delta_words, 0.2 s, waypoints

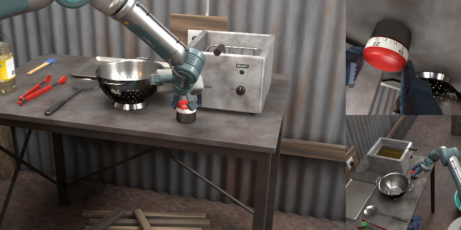R 13 565 1430, -13 71 69, -98 -1 -18, 60. Camera 1422, 0 39 92, 100 0 0

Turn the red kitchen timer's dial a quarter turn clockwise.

R down 9 away 2 cw 5 tipleft 1 close 14
